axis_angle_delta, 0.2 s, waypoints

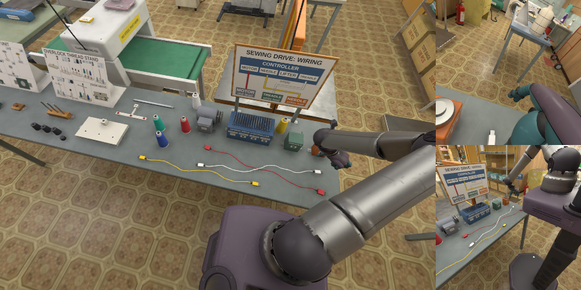R 515 -265 139, 20 -6 -98, -21 -98 2, 96, tips 15 -12 123, 23 106 124, 6 106 125, -10 40 66, -22 39 60. Base. Camera 8 168 952, 49 12 -86, 23 -97 0

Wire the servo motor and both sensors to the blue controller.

position: -0.5 0.1 -0.4; rotation: 0.60 0.59 -0.54 2.3; thumb: 0.0 0.0 0.0; index: -0.1 0.0 0.0; middle: -0.1 0.0 0.0; ring: 0.0 0.0 0.0; little: 0.0 0.0 0.0
base: 0.0 0.0 0.0
